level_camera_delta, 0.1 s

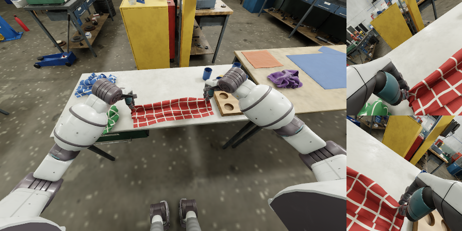R 219 554 507, 1 100 -1, -10 1 99, 0, tips 23 46 153, 32 65 155, 6 61 154. L -258 560 451, -1 100 -1, 11 -1 -99, 0, tips 20 -48 153, 30 -63 155, 6 -60 154. Base. Camera 1444, 0 83 55, 100 0 0

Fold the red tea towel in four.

R502486487494500499500t502529488i496480491m500492495 L502479483494500499500t504471488i499523490m501508496 B500500500
